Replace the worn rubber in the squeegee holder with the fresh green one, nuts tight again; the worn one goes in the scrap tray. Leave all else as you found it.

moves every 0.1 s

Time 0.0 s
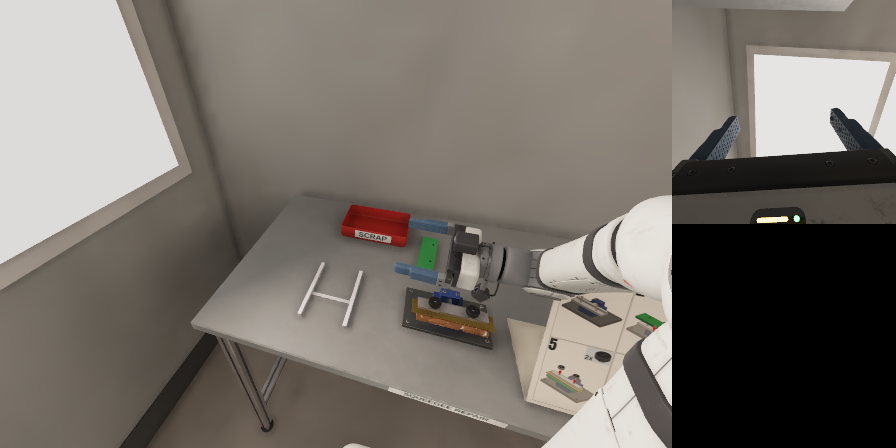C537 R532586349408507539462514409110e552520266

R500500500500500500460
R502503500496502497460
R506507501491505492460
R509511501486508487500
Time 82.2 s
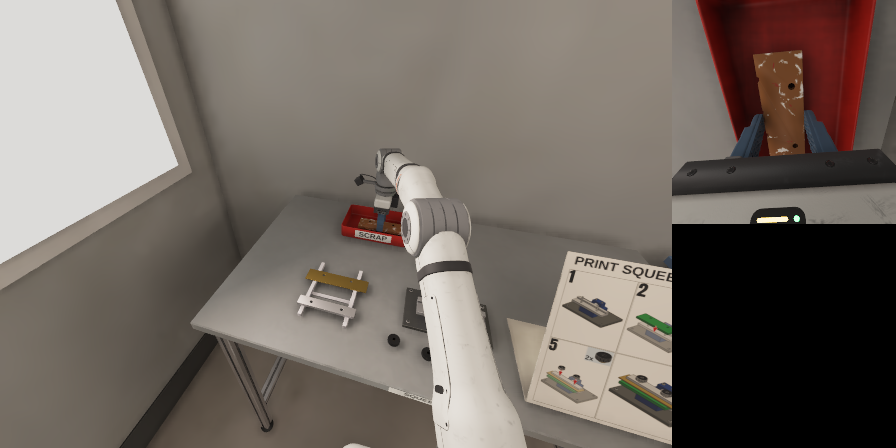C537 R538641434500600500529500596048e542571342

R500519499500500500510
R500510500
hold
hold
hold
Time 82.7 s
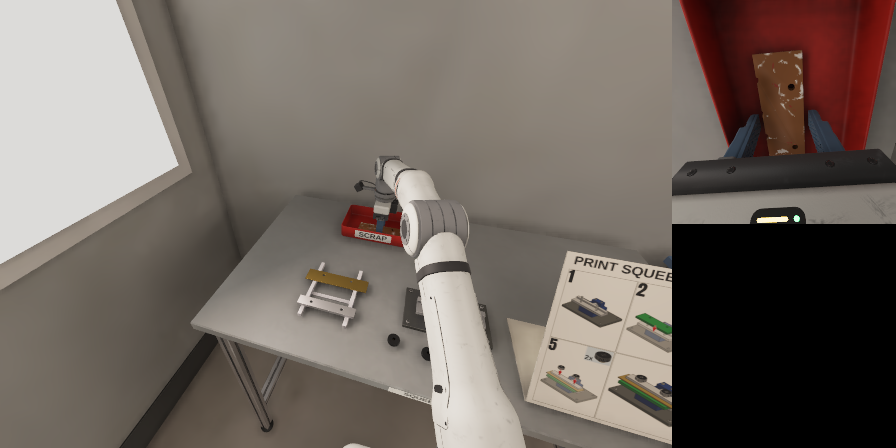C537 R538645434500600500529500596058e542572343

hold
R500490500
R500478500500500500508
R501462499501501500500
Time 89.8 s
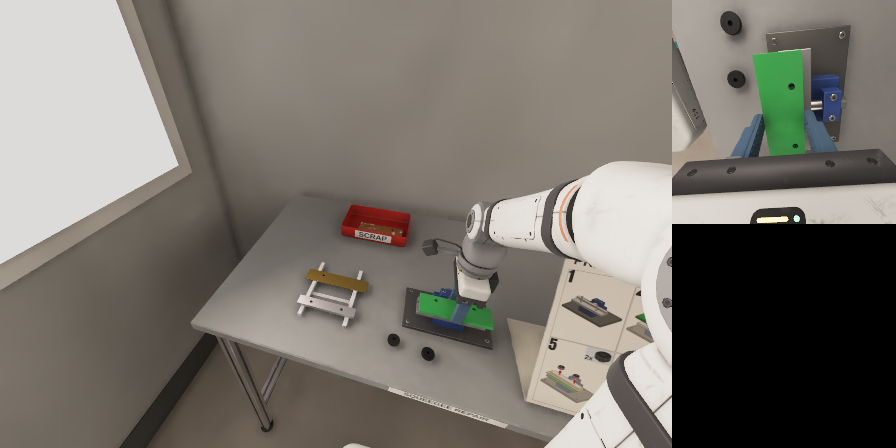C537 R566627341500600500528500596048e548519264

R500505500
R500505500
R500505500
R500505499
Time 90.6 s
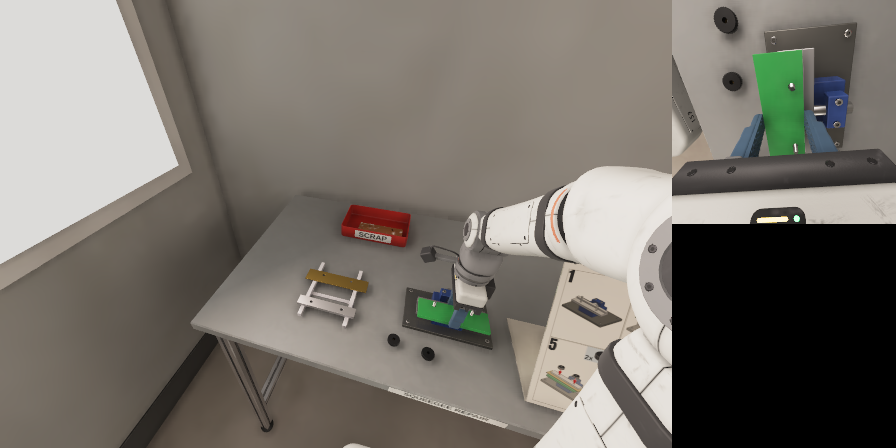C537 R566631340500600500528500596048e549520266

R500505500
R500504500
R500504500500500500510
R500502500500500500508
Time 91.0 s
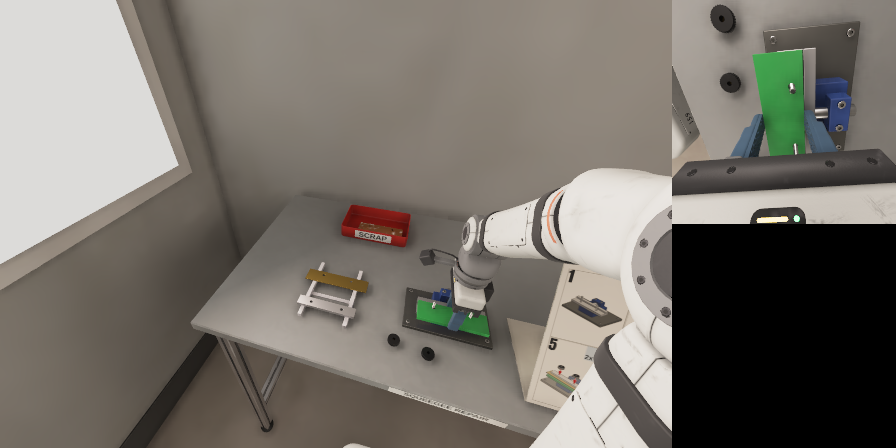C537 R566633341500600500528500596048e549520268

hold
hold
hold
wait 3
R500491500
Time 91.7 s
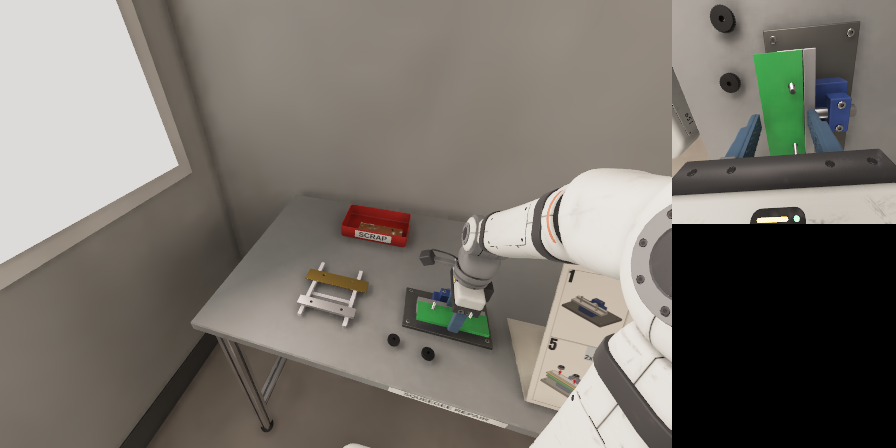C537 R566633341500600500528500596056e549520268

R499480500
R492469504503500499500
R483465510507500498500
R466473520515500499500
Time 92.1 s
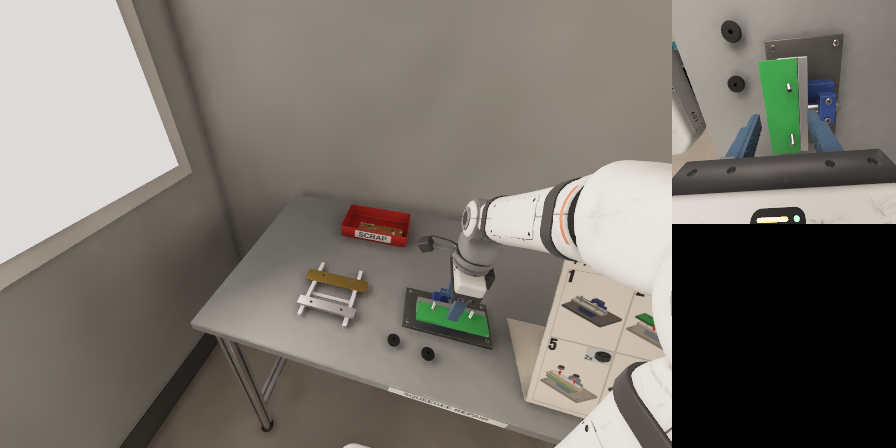C537 R563622342501600505528495596056e547519260

R452486528521500500500
R443496532522500502500
R441500533520500504500
R440503532517500507500
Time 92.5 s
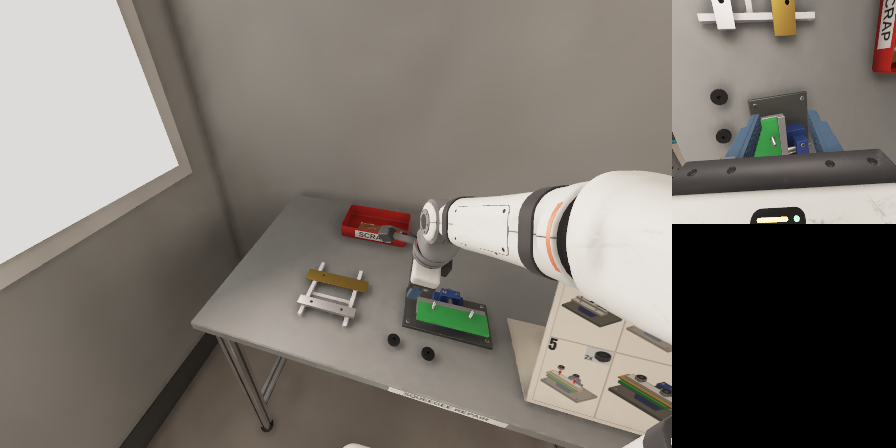C537 R541619355499595533528469591056e546519254

R440507530514499508500
R441512529509498508500
R443515528506498508500
R448516524503499507500
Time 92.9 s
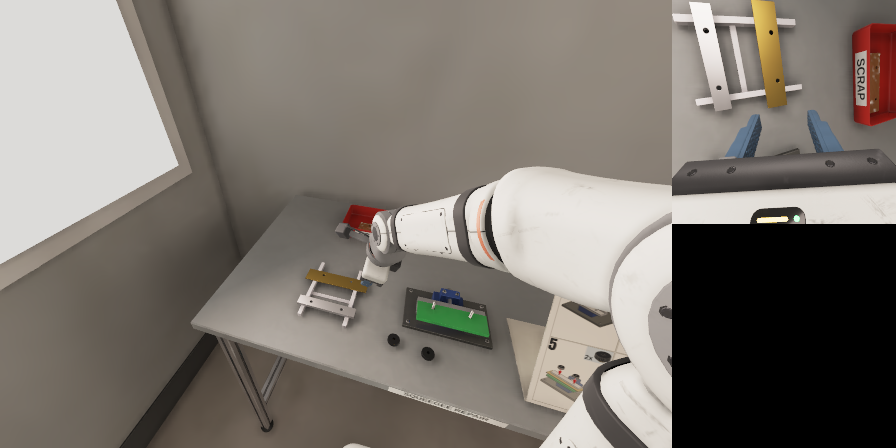C537 R517623366489588545531460586056e543520265

R456514520502499506500
R468512514501499504500
R479508510
R489504505500499502500
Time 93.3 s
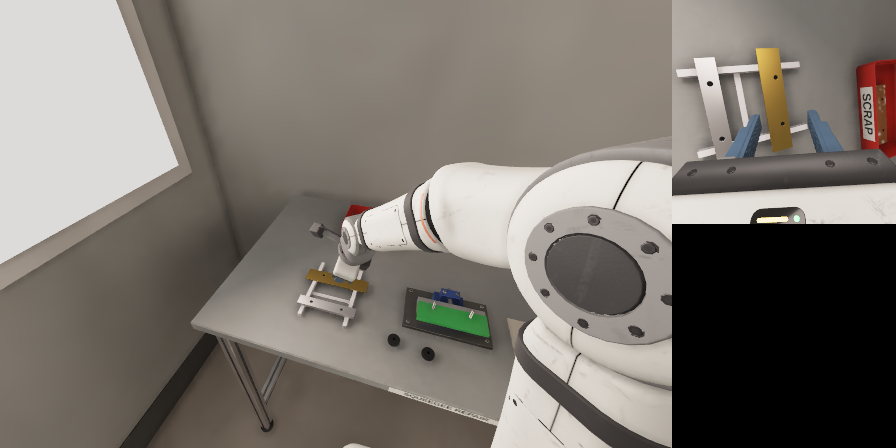C537 R503627372484587547532460586056e538521275

hold
hold
hold
R499505501494500498500
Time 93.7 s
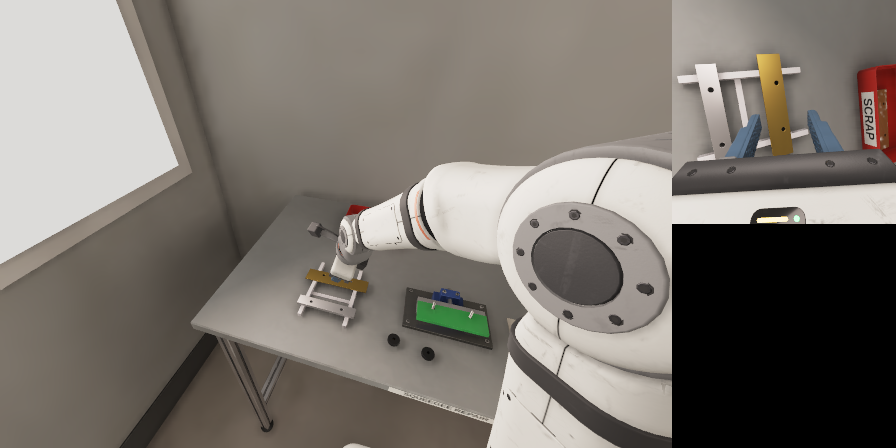C537 R502628373482587546532460586056e538522276

R499510503488500495500
R498516506482500493500
R497518507479500492500
R497518507477500492500
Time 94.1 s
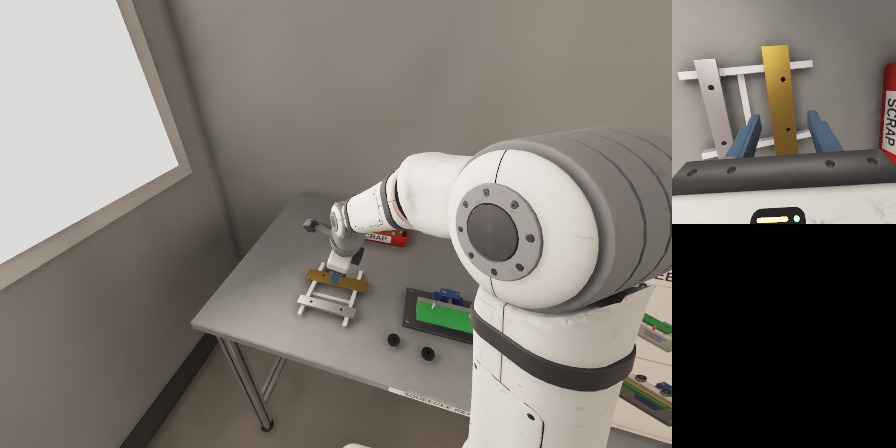C537 R502632374489595530530475592056e534525287

R497518506478500493500
R499519504483500494500
R500519503489500496500
R500516501495500498500
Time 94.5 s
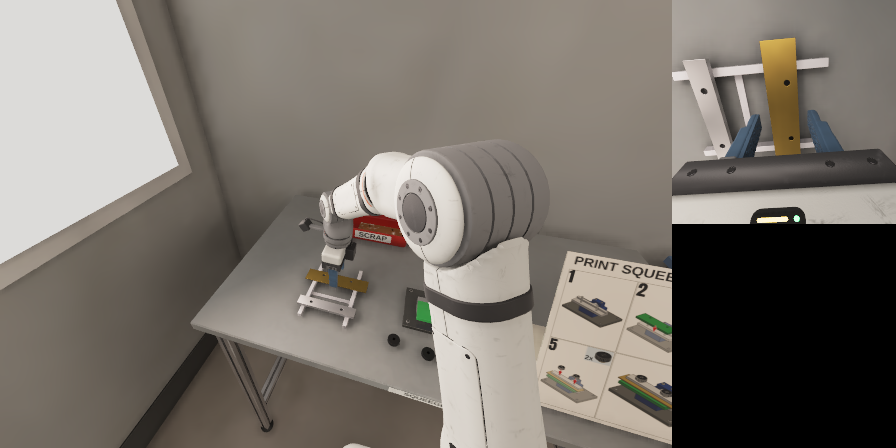C537 R501640376499600503528498596056e528533302

R500512500
R500507499
hold
hold
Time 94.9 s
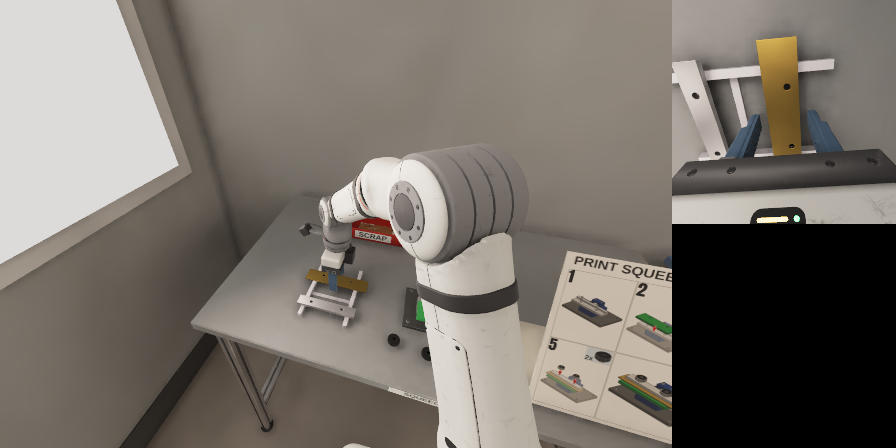C537 R501644377500600500528500596056e527534304

hold
R500500500500500500474
hold
hold
hold
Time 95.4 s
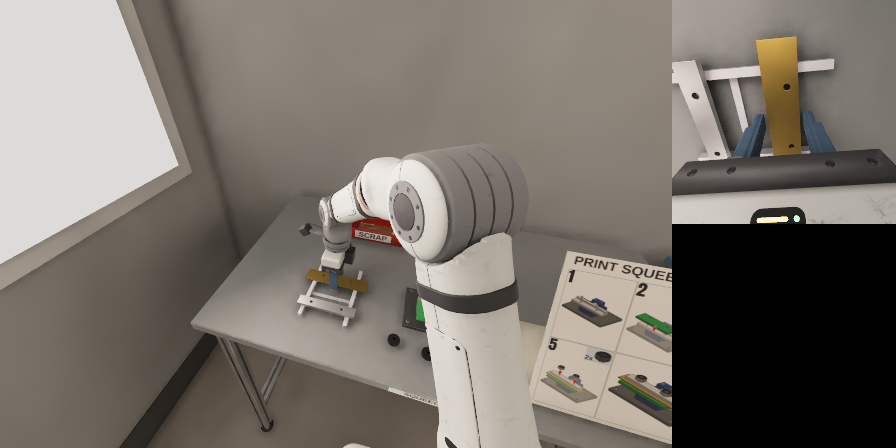C537 R501644377500600500528500596041e527534304

hold
hold
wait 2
R500494500
R500486500
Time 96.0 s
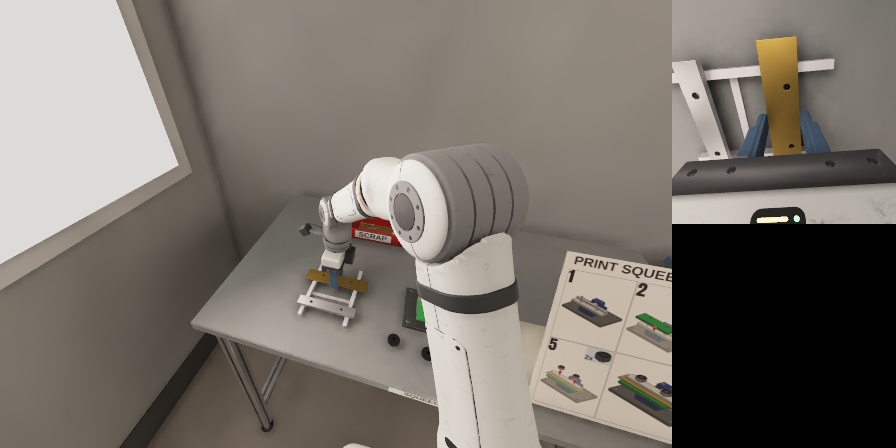C537 R501644377500600500528500596038e528534304

R502473499501500500500
R506460497503500501500
R518456492508500503500
R534462485514500504500
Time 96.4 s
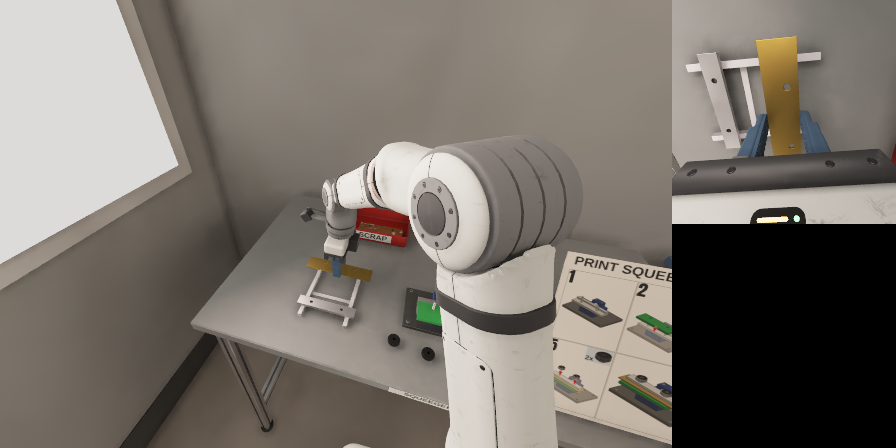C537 R504630375498600505528495596038e532529295

R546470478518500504500
R552474475518500502500
R554479474514501500500
R555483473508501497500
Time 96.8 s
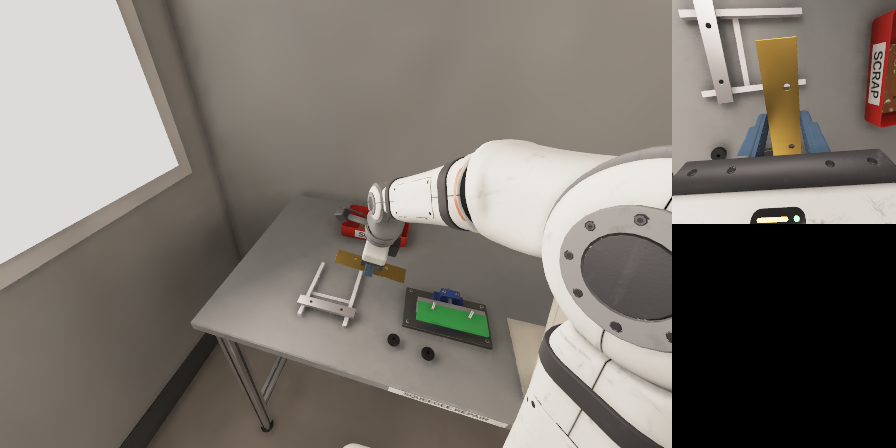C537 R521620368494596527529476593038e543520269

R556488471502501496500
R557493468496501495500
R558498466488501495500
R558502465482500496500
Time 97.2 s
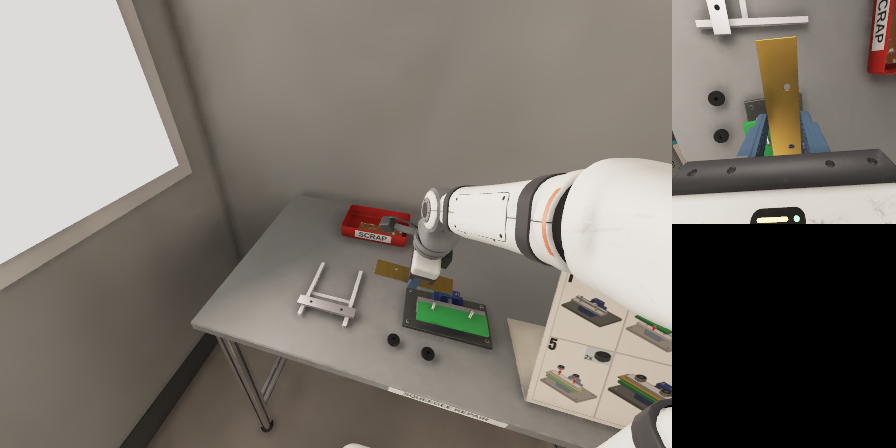C537 R547616354500597525529476593038e546519256

R552508468480500499500
R542516473482500500500
R527520482487500501500
R513520491493500500500
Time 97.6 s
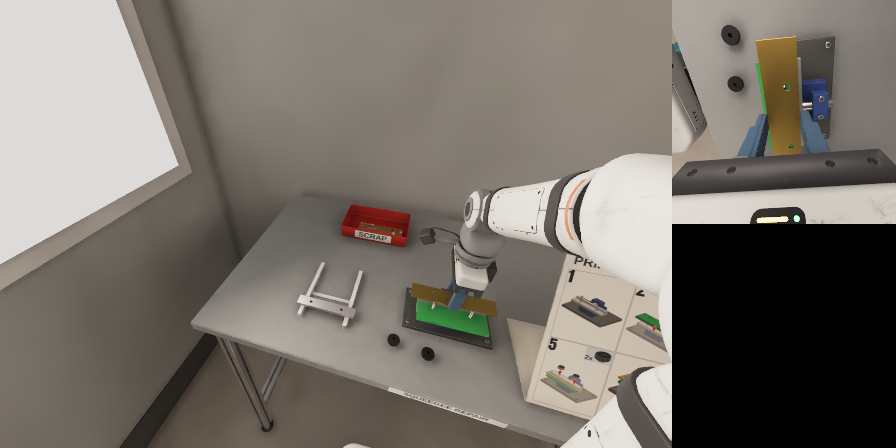C537 R565622342500600502529498596038e547519261

R504514497
R501507500
hold
hold
